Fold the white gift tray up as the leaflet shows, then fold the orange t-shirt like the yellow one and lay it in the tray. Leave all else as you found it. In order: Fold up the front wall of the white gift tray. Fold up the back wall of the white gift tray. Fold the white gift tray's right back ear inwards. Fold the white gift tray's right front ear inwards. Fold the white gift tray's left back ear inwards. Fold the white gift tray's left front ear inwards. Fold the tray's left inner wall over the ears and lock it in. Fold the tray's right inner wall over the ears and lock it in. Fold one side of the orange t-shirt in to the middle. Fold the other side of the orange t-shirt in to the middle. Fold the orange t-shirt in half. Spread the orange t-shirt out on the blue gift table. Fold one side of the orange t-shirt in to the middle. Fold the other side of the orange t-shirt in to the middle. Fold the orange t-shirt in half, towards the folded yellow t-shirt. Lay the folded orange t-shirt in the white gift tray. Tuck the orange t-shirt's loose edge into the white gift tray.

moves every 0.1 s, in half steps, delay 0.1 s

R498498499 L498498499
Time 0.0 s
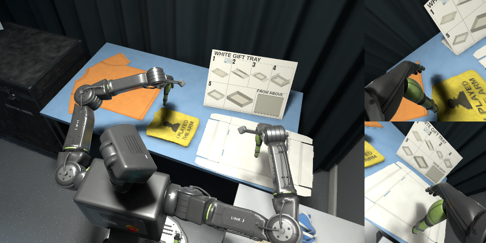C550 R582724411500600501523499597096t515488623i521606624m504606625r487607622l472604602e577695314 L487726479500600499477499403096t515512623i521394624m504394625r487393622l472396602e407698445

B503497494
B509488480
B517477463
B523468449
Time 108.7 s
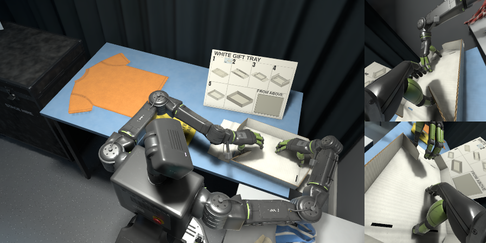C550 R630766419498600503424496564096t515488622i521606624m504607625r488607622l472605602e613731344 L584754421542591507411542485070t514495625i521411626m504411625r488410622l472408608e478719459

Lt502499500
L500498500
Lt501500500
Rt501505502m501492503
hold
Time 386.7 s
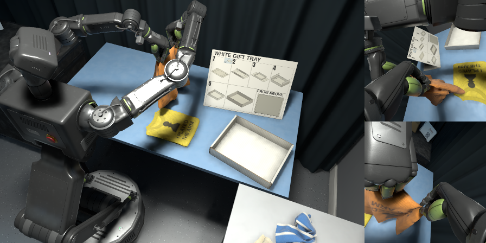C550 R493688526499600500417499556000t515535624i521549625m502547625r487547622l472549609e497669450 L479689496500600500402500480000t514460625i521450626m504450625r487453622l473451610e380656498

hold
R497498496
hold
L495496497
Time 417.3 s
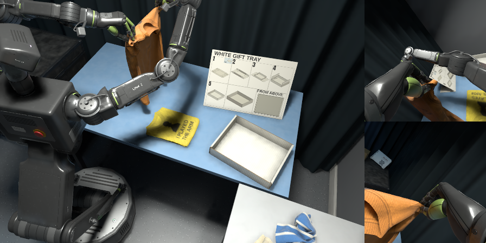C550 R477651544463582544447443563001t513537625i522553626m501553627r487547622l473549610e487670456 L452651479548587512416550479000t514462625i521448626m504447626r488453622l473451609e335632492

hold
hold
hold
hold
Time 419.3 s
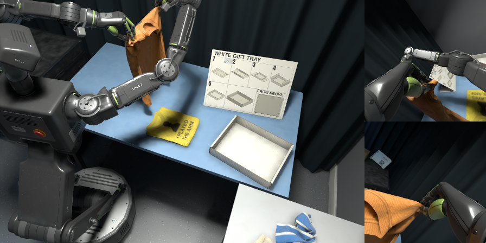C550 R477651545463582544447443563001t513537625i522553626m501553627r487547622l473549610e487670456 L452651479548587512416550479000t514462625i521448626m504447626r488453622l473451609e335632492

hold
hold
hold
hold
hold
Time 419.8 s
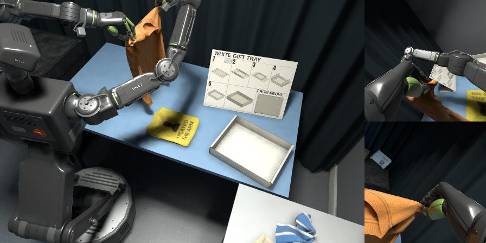C550 R477651545463582544447443563001t513537625i522553626m501553627r487547622l473549610e487670456 L452651479548587512416550479000t514462625i521448626m504447626r488453622l473451609e335632492

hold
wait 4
R496504498 L496502498
R496510498 L496510498e500494496
R496520498498500499500 L496522498499500502500e500496496
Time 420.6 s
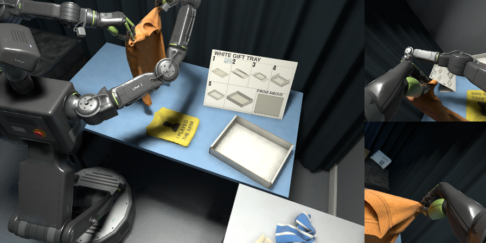C550 R477651545463582544447443563001t513537625i522553626m501553627r487547622l473549610e487671456 L452651479548587512416550479000t514462625i521448626m504447626r488453622l473451609e335632492

R495530497496500498500 L495530497
R491536500497500496500 L492536498499500502500
R488534503497500496500 L488534501499500502500
R477534507 L476534504499498502500
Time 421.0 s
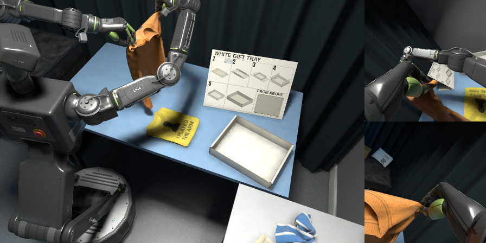C550 R476658545465583542447445564001t513537625i522553626m501553627r487547622l473549610e489674454 L452658479547587512415549479000t514462625i521448626m504447626r488453622l473451609e334632492

R464534510496500498500 L465534508500496504500
R457532511497500496500 L459534512
R459530512497500496500 L458530514498498504500
R456530513495498496500e499506502 L456530513497496505500
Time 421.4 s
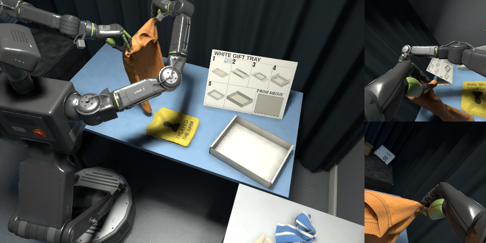C550 R470666547466585540445447565001t513537625i522553626m501553627r487547622l473549610e490679453 L446666482545588512415547477000t514462625i521448626m504447626r488453622l473451609e329633495

R453530516495498496500 L454532514499496506500
R450528516495498496500 L454532514499496506500
R449530516495498496500 L451530515499496506500
R449532516495500496500 L451532515497496505500e465504508
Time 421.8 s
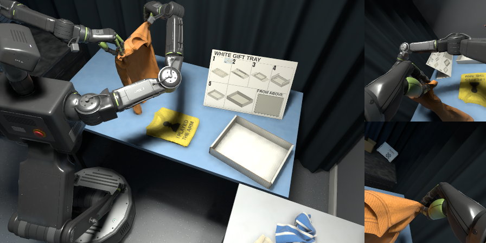C550 R461673551469588537443452566001t513536625i522553626m501553627r487547622l473549610e489680455 L436673485541590512414543474000t514462625i521448626m504447626r488453622l473451609e322635499

R451534515495500496500 L453534516497496505500
R454534514495498496500 L454534514500496504500
R454536514495498496500 L454536514500496504500
R453538516495500496500 L456538515497496505500
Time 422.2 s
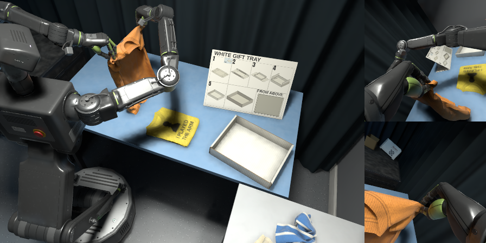C550 R450681554471590533441456568001t513536625i522552626m501553627r487547622l473549610e488682458 L426681489538592513413540471000t514462625i521448626m504447626r488453622l473451609e314636501

R453538516495500496500e491502515 L456540515497496505500
R453538516494498495500 L454540514500496504500
R454538514495498496500 L454540514500496504500
R452538513495500496500 L454538514497498505500
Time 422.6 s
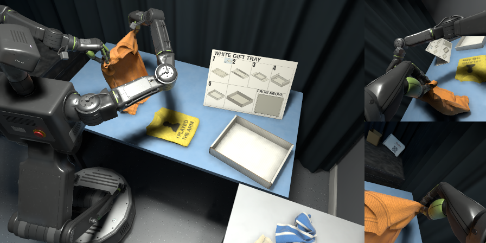C550 R441690558474592529439461569001t513536625i522552626m501553627r487547622l473549610e485683462 L416690493534593513413536468000t514462625i521448626m504447626r488453622l473451609e307641504

R454540514495500496500 L454542514497496505500
R453538516495500496500 L456540515498496504500e469516510
R454540514495500496500 L456540515497496505500e468516507
R454538514497498496500 L454540514499496506500
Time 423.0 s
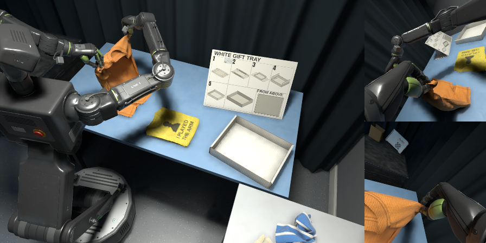C550 R431700562477594525438466570001t513536625i522552626m501553627r487547622l473549610e482685467 L407700496531594512412533465000t514462625i521448626m504447626r488453622l473451609e299645506

R454540514497498496500 L454540514499496506500
R453538516497500496500 L454540514497496505500
R451540515495500496500 L454542514497496505500
R453540516496498494500 L455540516498494504500
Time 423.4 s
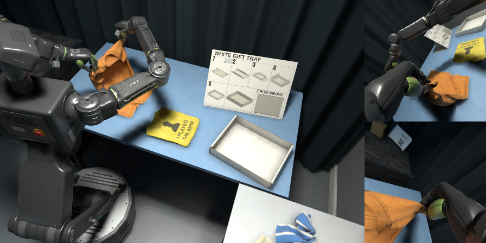C550 R421709565479595522436469571001t513536625i522552626m501553627r487547622l473549610e478687472 L397709500526596511412529462000t514462625i521448626m504447626r488453622l473451609e291651508

R453540516498498495500 L455540516498494504500
R454540514497500496500e471504528 L454542514497496505500
R454540514497500496500 L455540512499496506500
R456538515497498496500 L456540513500494504500e464524496
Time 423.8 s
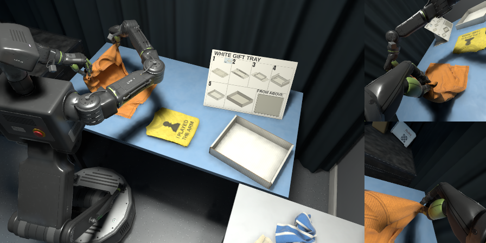C550 R411719569482597519434474571001t513536625i522552626m501553627r487547622l473549610e472689478 L387718503523597511413525458000t514462625i521448626m504447626r488453622l473451609e283658508

R456538515497498496500 L457540515498494504500
R456538513497498496500 L458540514498496504500
R456538513497498496500 L459540512498496504500
R458536514497500496500 L459538512498496504500
